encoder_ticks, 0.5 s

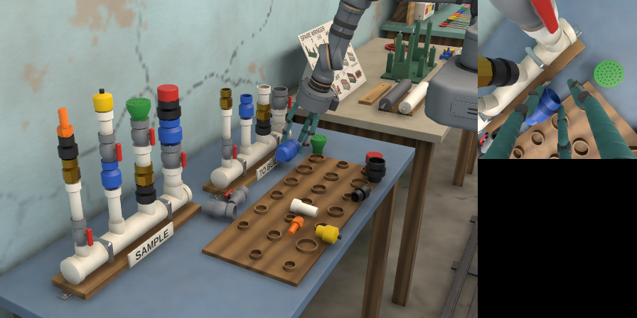R joints 79 -78 77 84 67 0 113, 580 -162 830, 32 -1 -95, -1 -100 1, 59. Torso joints 912. Base. Camera -55 1245 1504, 46 -78 -43, -86 -51 0
2946,1159,2924,3009,2813,2044,3329,59,912,0,0,2048

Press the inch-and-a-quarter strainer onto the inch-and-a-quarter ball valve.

2924,1184,2869,3065,2813,2047,3325,54,912,0,0,2048
